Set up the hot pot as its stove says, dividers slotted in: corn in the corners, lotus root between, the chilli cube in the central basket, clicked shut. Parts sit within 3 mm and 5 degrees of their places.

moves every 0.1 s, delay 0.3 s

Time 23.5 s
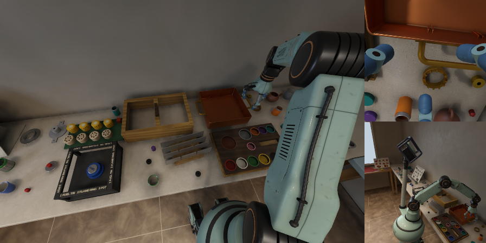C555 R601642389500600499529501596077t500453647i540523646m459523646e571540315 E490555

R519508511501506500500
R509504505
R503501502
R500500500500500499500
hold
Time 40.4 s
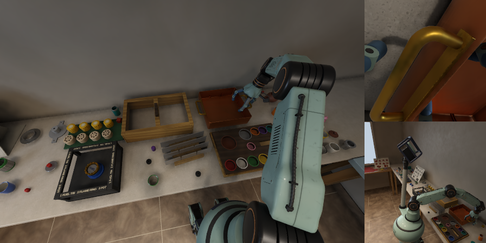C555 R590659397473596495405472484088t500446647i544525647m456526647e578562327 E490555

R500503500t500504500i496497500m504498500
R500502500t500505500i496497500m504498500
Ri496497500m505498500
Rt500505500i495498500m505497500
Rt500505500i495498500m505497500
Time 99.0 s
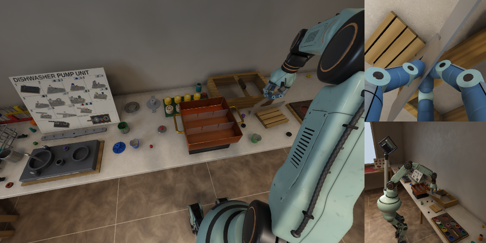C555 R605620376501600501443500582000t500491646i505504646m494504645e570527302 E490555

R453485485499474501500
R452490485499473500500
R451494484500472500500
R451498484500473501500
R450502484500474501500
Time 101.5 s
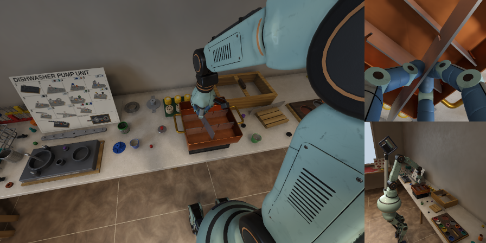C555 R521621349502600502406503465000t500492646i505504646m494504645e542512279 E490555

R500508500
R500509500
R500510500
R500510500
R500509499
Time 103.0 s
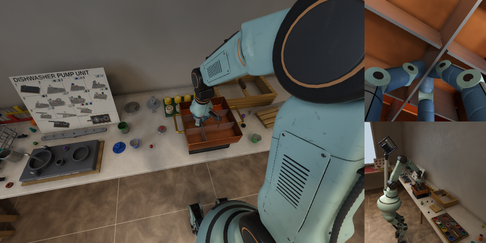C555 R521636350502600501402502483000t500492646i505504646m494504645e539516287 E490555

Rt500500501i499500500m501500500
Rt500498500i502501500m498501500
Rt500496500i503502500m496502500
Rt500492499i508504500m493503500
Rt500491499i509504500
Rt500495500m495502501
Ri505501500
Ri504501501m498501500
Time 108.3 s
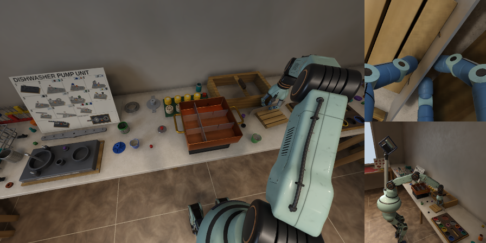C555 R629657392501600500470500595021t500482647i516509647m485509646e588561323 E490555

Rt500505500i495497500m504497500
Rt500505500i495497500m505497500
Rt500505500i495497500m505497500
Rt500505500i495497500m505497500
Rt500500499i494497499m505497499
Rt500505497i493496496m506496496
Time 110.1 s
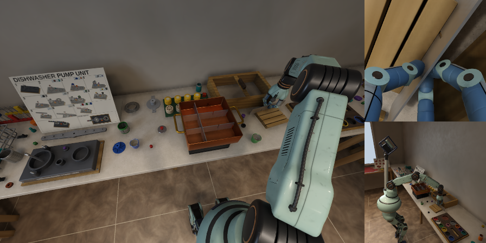C555 R629655392501600500470500595000t500491646i505504646m495504645e588561322 E490555

R482455492500495500500
R470459487499490500500
R461467483499485500500
R458471481500480501500
R457472480500477501500
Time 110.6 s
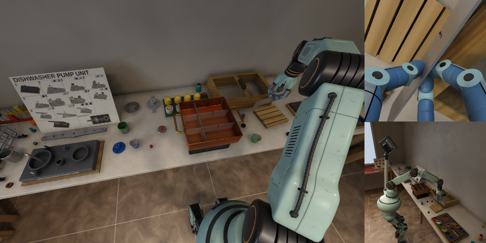C555 R625635391501600501466500594000t500491646i505504646m495504645e584549317 E490555

R456474479499475500500
R455477480499472500500
R454481480499470501500
R454485479499469501500
R455489480500468501500
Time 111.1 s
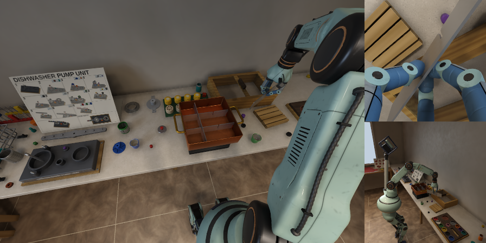C555 R602619381501600501434500575000t500491646i505504646m495504645e569529305 E490555

R454492480500468501500
R453497479499469501500
R452501478499469500500
R452504478500471500500
R452507478500473501500
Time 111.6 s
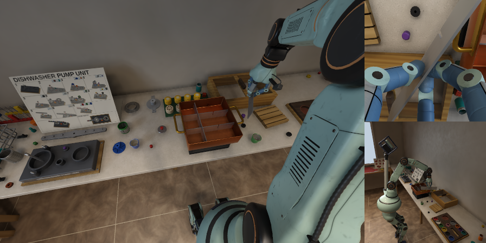C555 R577612370500600501403500525000t500491646i505504646m495504645e557517291 E490555

R453509479499477501500
R456509481499481501500
R466506485500488501500
R477504489500493501500
R489502495
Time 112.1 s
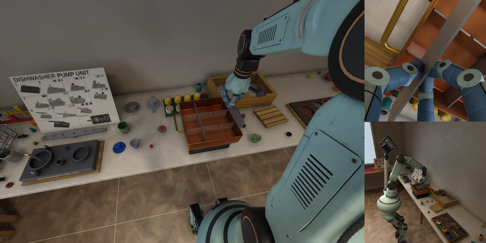C555 R550615358501600501404501473000t500491646i505504646m495504645e549512280 E490555

R497500499
hold
hold
R501504501500500499500
R501508501500500498500
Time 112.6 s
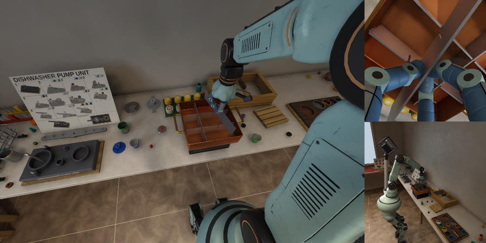C555 R539617353500600501408500461000t500491646i505504646m495504645e547511278 E490555

R501510501
R500509500500502499500
R500507500500507499500
R500504500500511499500
R501503501501514500500
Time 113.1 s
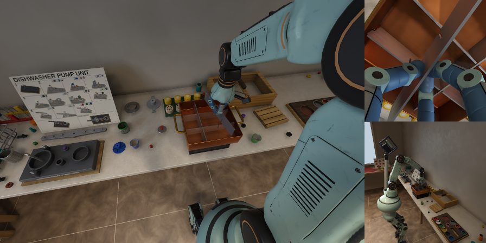C555 R540620353501600501408502461000t500491646i505504646m495504645e546512279 E490555

R501504501501514500500
R500506500500509500500
R500508500
R500508500
R500508500
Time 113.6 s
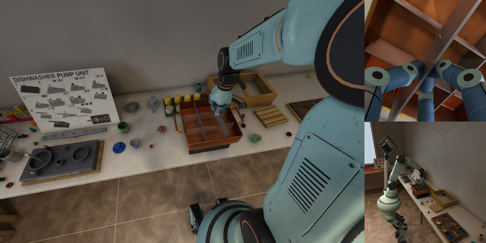C555 R540623354502600501402502481000t500491646i505504646m495504645e546513281 E490555

R500509500
R500509499
R500509500
R500509500
R500512500
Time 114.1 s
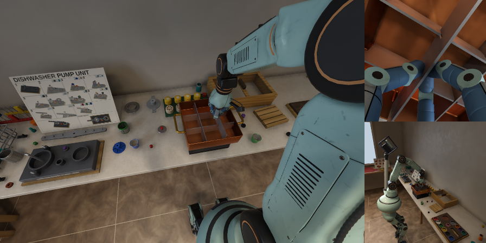C555 R540628354502600500402502482000t500491646i505504646m495504645e546514284 E490555

R500513500
R500512500
R500509500
R500505499
hold
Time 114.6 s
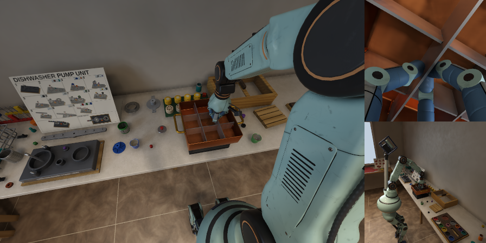C555 R540635354502600500402502482000t500491646i505504646m495504645e545516287 E490555

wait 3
R499501501
R498501501
R498501500
hold
hold
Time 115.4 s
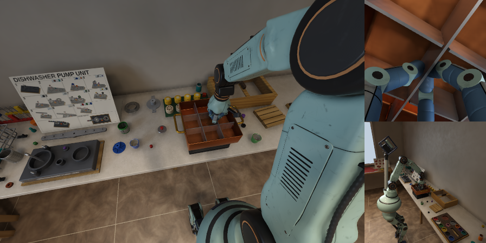C555 R540636354502600501402502482000t500491646i505504646m495504645e545516289 E490555

R498501500
hold
hold
R497501500
R496501500
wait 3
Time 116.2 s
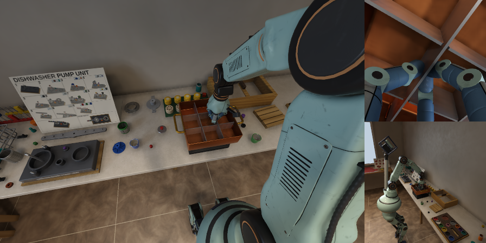C555 R539636354502600501402502482000t500491646i505504646m495504645e545516289 E490555

hold
R499502500t500511494i487492491m512493492
R500502500t500499500i500499500m500499500
Rt500498500i502501500m498501500
Rt500496500i503502500m497502500
Rt500493500i508504500m493504500
Rt500492500m493503501
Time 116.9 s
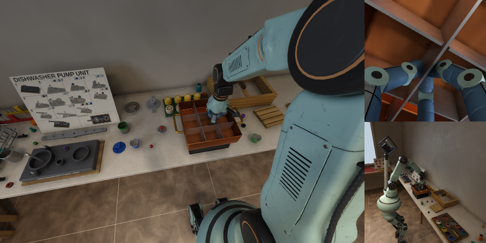C555 R539636354502600501402502482001t500489647i506504646m494504646e545516289 E490555

Rt500495500i507503501m494503501
Rt500499500m494502501
R500500500m495502501
Rm494502501
Rm494502502
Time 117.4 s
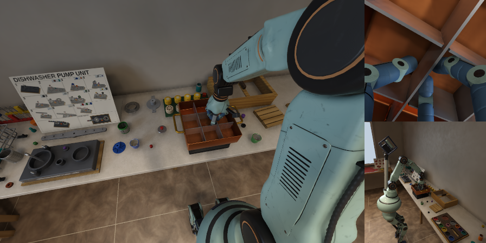C555 R539637354502600500402502482017t500481647i514508646m488508646e545517289 E490555

R500495501m494502502
R500485501i502500500m494502502
R500474502500501500500i501500500m495501502
R499464504m499500500
R497464516500503501500m502499499
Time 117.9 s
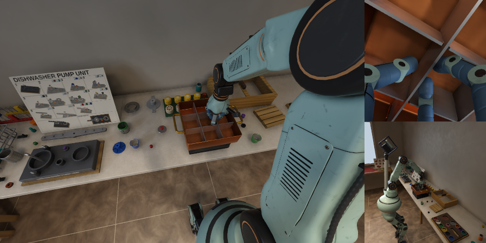C555 R539635354502600501402502482020t500482647i515509647m484509647e545516288 E490555

R495473533499506502500m503499499
R493485546499509504500
R492495552499512506500
R492502553500514506500
R492507552500515507500
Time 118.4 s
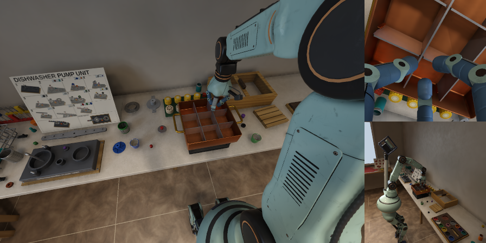C555 R537619364500600500401500489021t500482647i516509647m483509647e546515286 E490555

R492514550501515507500
R493522548502515506500
R493529545502513506500
R493535540502511505500
R494540535502509504500
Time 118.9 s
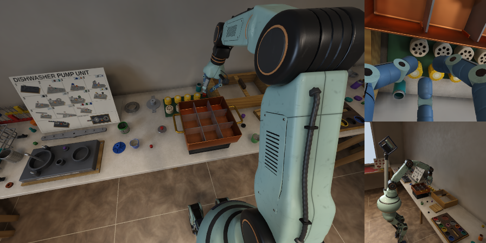C555 R533622392488599501402488516021t500482647i516509647m484509647e545529307 E490555

R495541531502507503500
R496535525502505502500
R497526518
R498515511501501501500
R499507505
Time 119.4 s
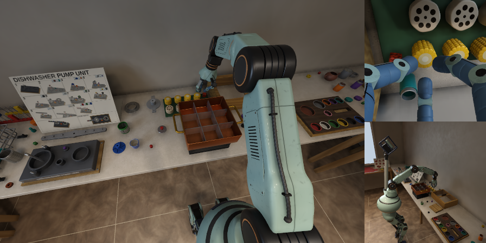C555 R530641412481598505407480532020t500482647i516509647m484509647e545550325 E490555

hold
hold
Rt500503501i503502500m498502500
Rt500509497
Rt500510495
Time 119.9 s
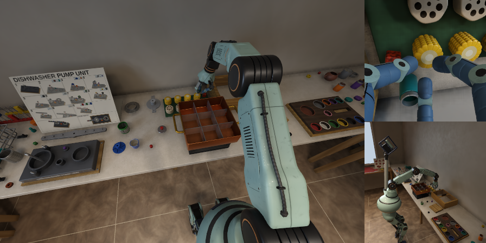C555 R529647416480598507408479534020t500482647i516509647m484509647e545559330 E490555

Rt500510495i503501500m497501500
Rt500510494i503501499m497501499
Rt500509494i503501499
Rt500509493i502502499m498502499
Rt500509493i503502500m497502500
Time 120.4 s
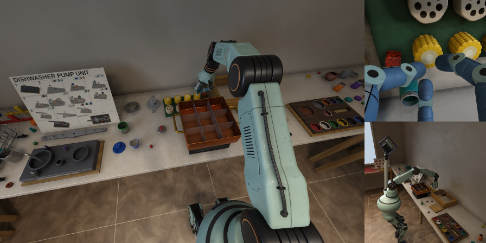C555 R529647416480598507408479533018t500493642i519511647m481511647e545558330 E490555

Rt500508493i504503501m496502501
Rt500508493i504503501m496502501
Rt500508492i504503500m496502500
Rt500507492i504502500m496502500
R500501500t500506494i504502500m496502500
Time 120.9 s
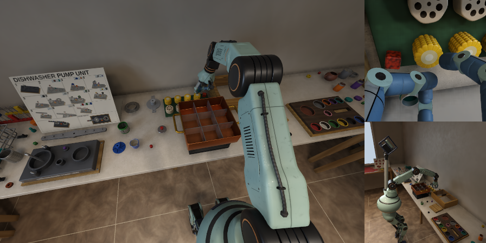C555 R529647416480598507408479533025t500507632i523513646m477513646e545558330 E490555

R500509500t500506494i505502500m496503500
R500518500501500499500t500506494m496503500
R500521500t500506494
R500519499t500506494
R500516499t500505494
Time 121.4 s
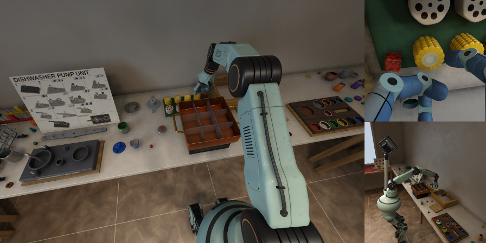C555 R529650416480598507408479533040t500518621i529517646m472516646e545559330 E490555

R500512500
Rt500502496
R500502500
Rt500501497
Rt500501497
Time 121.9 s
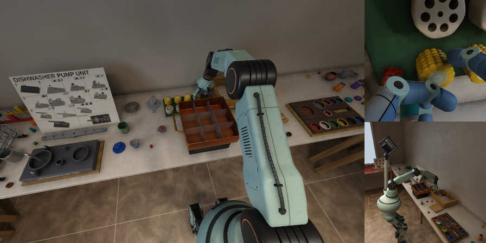C555 R529658416481598507408480533048t500526613i531517646m469518646e545563332 E490555

Ri497499501m502498501
Rt500501497
Rt500501497
Rt500501497i498499501m503499501
Rt500501496i498499501m503499501
hold
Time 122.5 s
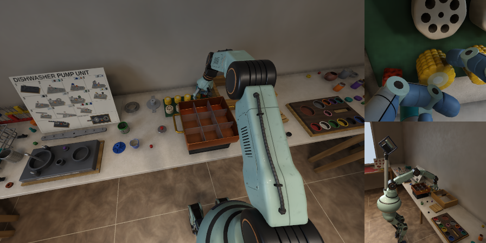C555 R529658416481598508408479533048t500527608i529517647m470517647e545563332 E490555

Ri498499501m503499501
Ri497499501
Rt500500499
Ri497499501m503499501
hold
hold
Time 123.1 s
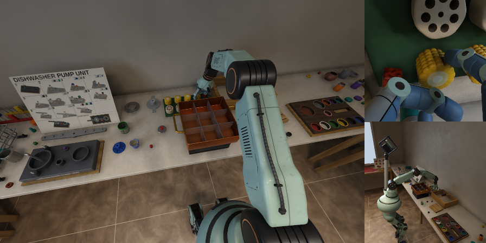C555 R529658416481598508408479533046t500529602i528516649m472516649e545563332 E490555

hold
R500491500
R500480500
R500468500
R501460498500499500500
R504455493500496500500
R507454487500492500500
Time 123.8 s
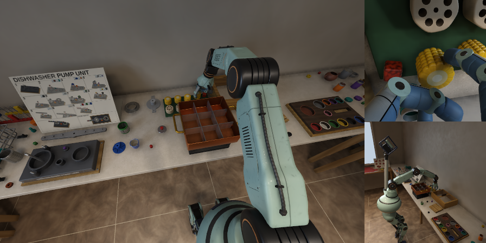C555 R529653416481598508408479533046t500529602i528516650m472516650e545561331 E490555

R511457480500485500500
R513461474499477500500
R514467473499471500500
R514473473499468501500
R513480474499467501500
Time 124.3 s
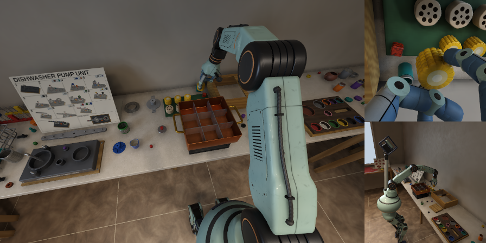C555 R533629409480598505403479516046t500529602i528516650m472516650e547547323 E490555

R513486474499467500500
R513491474500467500500
R513496473500467500500
R514501472499468500500
R514504472499472500500
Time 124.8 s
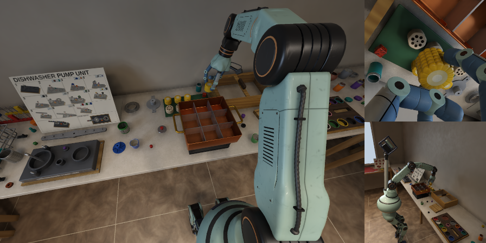C555 R540617394481598492411480459046t500529602i528516650m472516650e550536315 E490555

R512505476500479500500
R509505481500487500500
R505503490
hold
hold
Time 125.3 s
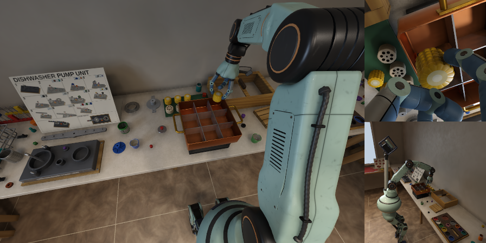C555 R547618379487598484442480421046t500529602i528516650m472516650e551529308 E490555

hold
R501507500t500500501
R502516501500499500500t500499500i498500500m502500500
R502522501
R501524500500500500500
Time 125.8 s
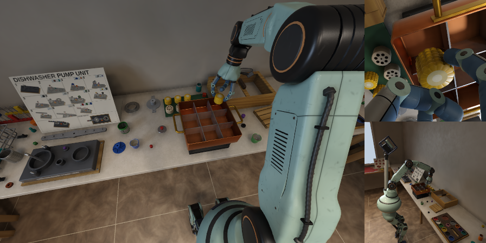C555 R548619378488598484443479420046t500528602i528516650m472516650e551528306 E490555

R500523499
R500522500t500501500
R500517500
R500511500
R500505500
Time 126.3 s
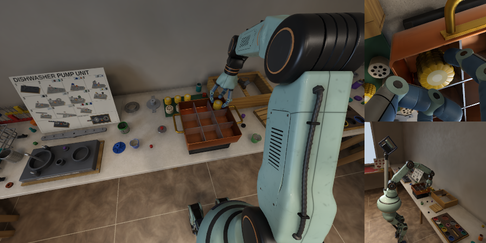C555 R548631378488598483444479420046t500528602i528516651m472516651e552531310 E490555

hold
hold
Ri502501500m498501500
hold
Rt500500501
Ri502501500m498501500
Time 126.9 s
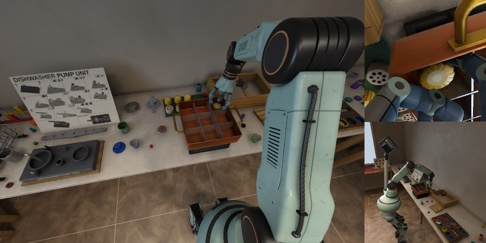C555 R548635378488598483444479420047t500529602i528516651m472516651e552533312 E490555

Rt500499500m498501500
Rt500499500i502502500m498501500
Rm498501500
Rt500500499i502502500m498501500
Rt500501500
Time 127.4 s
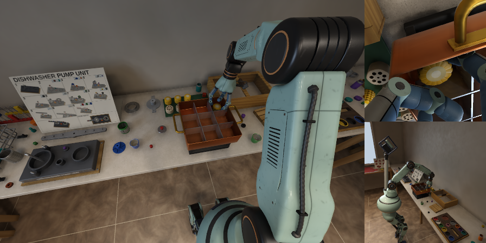C555 R548635378488598483444479420050t500529603i530517651m469517651e552533312 E490555

Ri502501500m498502500
Ri503501500
Rt500499500m498502500
hold
Rm498501500
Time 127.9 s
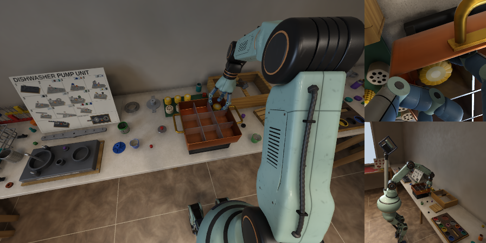C555 R548635378488598483444479420052t500529602i531518651m468518651e552533312 E490555

Ri501500500m499501500
Rt500501500
hold
hold
Rt500499500
hold
Rm499500500
Rt500500499m499500500
Rt500501500m499500500
Rt500501500i500501500m500501500
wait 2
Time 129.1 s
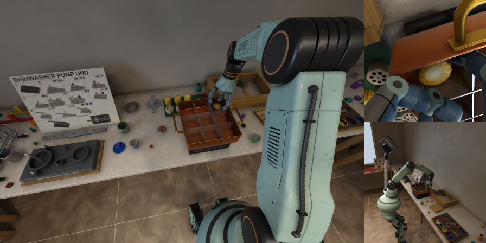C555 R548635378488598483444479420052t500528602i532518650m467518651e552533312 E490555

Rt500499500m499500500
R500496500t500499500i501500500
R500486500t500500501
R498474501500502500500
R496465504500505500500
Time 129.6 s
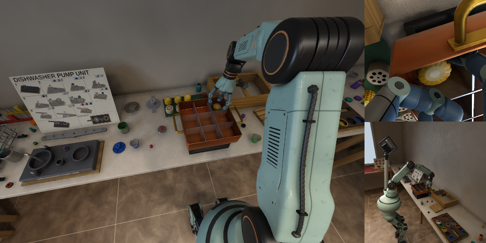C555 R548635378488598483444479420052t500528602i532519650m467519651e552533312 E490555

R490467509500513500500t500500499
R483480513500524500500
R480491516500532499500
R481499515500535500500
R484503513500535500500
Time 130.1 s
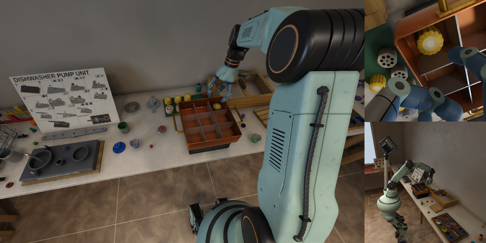C555 R545621381485598486433479429053t500528603i532518650m467519651e551530308 E490555

R486503511500536500500
R486503510500535500500
R486503510500535500500
R487504510500535500500
R487504510500536500500t500500499
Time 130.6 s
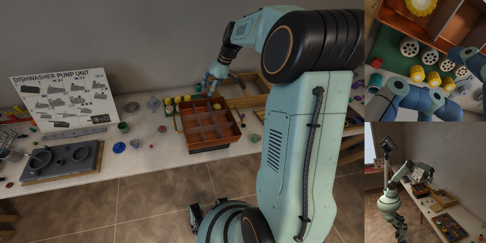C555 R536620388480598497403479485053t500528602i532518650m467519651e549530309 E490555

R487505509500536500500t500500499
R488506509500535500500t500500501
R487506509500534500500
R487507509500535500500t500500501
R487509510500535499500
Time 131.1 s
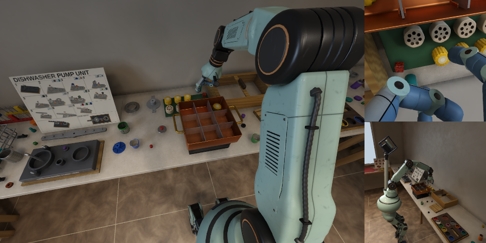C555 R529623394482598510415479549053t500528601i532518650m467519651e546529307 E490555

R487510510500535499500t500500499
R486511511500536500500
R485513511501536500500
R485516512501535500500t500500501
R483520512500535500500
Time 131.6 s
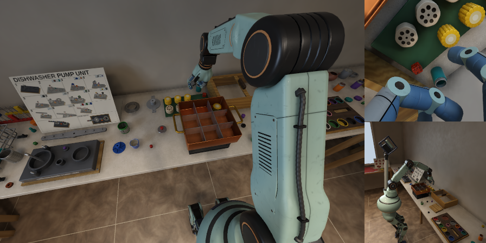C555 R522627400492598519463480591053t500528602i532518650m467519651e540531309 E490555

R482524513500535500500
R481528515501534499500
R483527514501527499500t500500499
R486523511501518500500
R492514507501510501500
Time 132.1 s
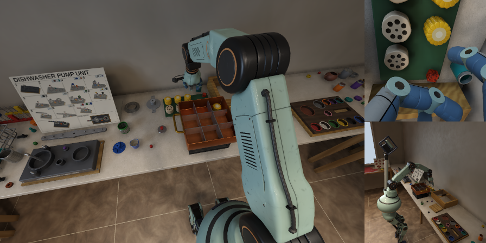C555 R513638407505598520526480594053t500528603i532518650m467519651e532541317 E490555

R497506503t500500501
R499501500500501500500t500500501
hold
hold
R498509500t500500499
